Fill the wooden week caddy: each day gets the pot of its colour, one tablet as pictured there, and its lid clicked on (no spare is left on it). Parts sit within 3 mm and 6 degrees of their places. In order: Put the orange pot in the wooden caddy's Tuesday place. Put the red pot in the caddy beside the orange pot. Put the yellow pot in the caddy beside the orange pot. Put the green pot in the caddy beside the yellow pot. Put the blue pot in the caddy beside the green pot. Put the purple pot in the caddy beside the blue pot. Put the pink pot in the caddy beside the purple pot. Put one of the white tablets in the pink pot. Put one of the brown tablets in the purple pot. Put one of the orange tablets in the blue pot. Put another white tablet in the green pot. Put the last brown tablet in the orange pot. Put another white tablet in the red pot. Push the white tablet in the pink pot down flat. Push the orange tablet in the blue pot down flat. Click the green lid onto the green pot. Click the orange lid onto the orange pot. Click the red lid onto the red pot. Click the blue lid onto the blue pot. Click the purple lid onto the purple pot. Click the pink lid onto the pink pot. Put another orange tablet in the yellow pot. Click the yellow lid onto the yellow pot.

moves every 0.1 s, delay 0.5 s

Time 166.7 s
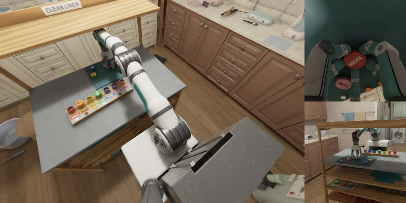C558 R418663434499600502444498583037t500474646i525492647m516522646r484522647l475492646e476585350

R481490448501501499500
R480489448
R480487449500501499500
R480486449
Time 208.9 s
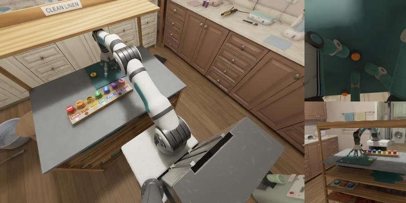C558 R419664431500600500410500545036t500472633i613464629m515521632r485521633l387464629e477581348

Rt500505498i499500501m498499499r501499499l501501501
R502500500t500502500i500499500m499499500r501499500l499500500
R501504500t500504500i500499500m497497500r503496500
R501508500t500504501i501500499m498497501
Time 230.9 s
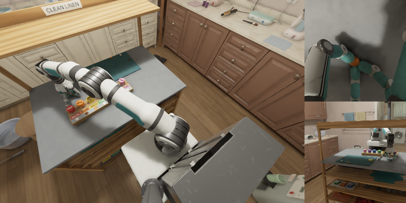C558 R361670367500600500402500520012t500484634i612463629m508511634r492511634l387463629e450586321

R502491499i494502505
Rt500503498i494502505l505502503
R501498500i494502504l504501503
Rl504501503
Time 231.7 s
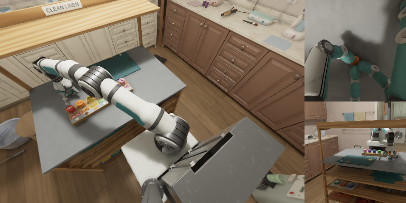C558 R361667367500600500402500520011t500484633i601467639m508510633r492510633l397467637e450585321

R508487495500506501500
R511482493499508501500
R515479491499510501500r503497498l500500499
R520476488498512500500
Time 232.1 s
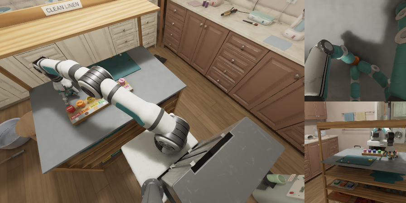C558 R361667367500600500402500520011t500484633i598468641m508510633r492510633l401468640e450584321

R524473485498514500500
R530475483499516500500l500500501
R535478482499516500500
R539484482499516499500
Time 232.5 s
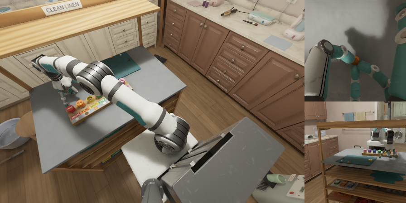C558 R365660364498600499405499531011t500484633i597469641m508510633r492510633l402468641e455575319

R541490483500516499500l499500499
R541497484500515499500m497498498l496499497
R538501486500514499500
R531505490500512498500l500500499
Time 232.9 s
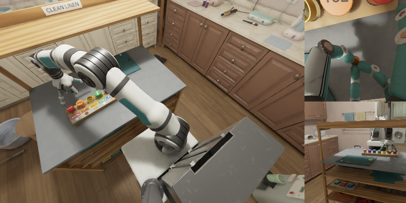C558 R377651357498600498414499552011t500484633i597469641m508510633r493510634l401468640e465558313

R523507494501510498500
R516508498501508499500r503497497l503501502
R511508500501506499500
R506504501
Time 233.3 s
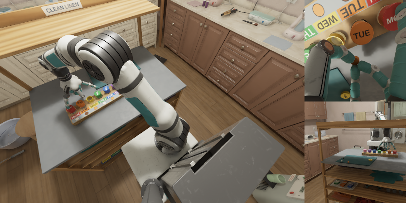C558 R393649351498600498428500570011t500484633i597469641m508510633r493510634l399467639e477546307

hold
R501499500
hold
hold
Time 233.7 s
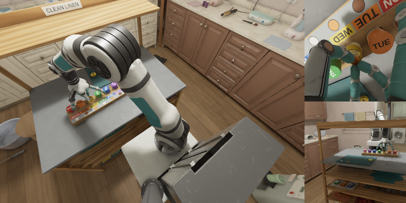C558 R400653349500600500437500578011t500484633i597469641m508510633r493510634l401468640e480544306

hold
hold
R500499500
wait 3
R502502500t500501499m499499499r502499498
R503505500t500501500m500499500r500499500
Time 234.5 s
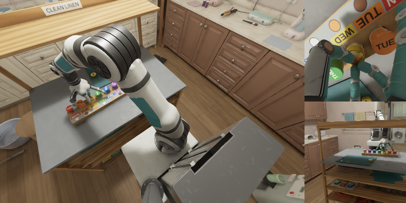C558 R400653349500600500438500578011t500484633i597469641m508510633r493510634l402468641e480544306

R502505500t500499500m500501500r500501500
R501503500m501501500r499501500
Rt500498500m501502500r499502500
Rt500495500i507497495m503505500r496505500l493498495
R502496500t500492500i510496493m505507500r495507500l489497492
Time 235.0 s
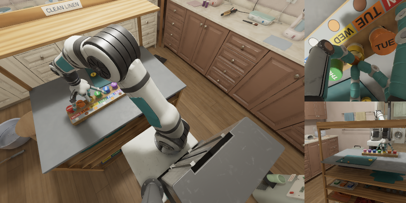C558 R400654349500600500438500578011t500484633i597469641m508510633r493510633l402468641e480544306

R502492501t500492500i512496491m506508500r494508500l489496491
R500488506500497500500t500495500l492497493
R498486512500494500500t500499500i506498495m502503500r498503500l495498496
R498485516500492500500l497499497
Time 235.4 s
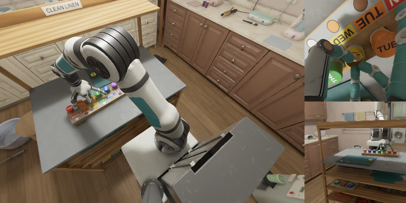C558 R400656349500600500438500578016t500482633i598468640m509512633r491512633l401468640e479544306

R497484518500491501500r500500499
R497485518500492501500i501500499l499500499
R498489515500493500500
R500493509501495500500
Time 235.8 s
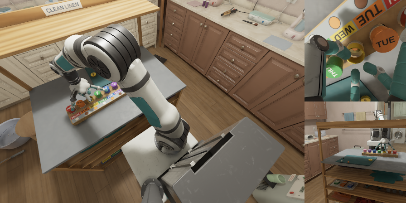C558 R400651352500600500434500576033t500474633i610464631m514519633r486519633l389464631e480544307

hold
R501498500
hold
Rr499501501
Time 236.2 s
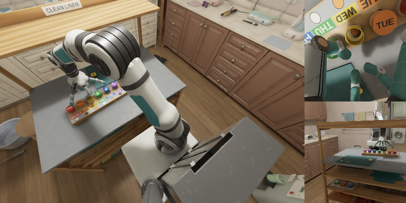C558 R398646359500600499426500567032t500475633i612464629m514520633r486519632l387463629e479546310

Rt500493506i496501503m505506505r495507506l504501503
Rt500475515i488504510m517523515r483523516l512504510
Rt500450515i479507514m529540515r471540515l521507514
Rt500449508i477507514m530541508r471541508l523507514
Rt500463499m523532499r477532499
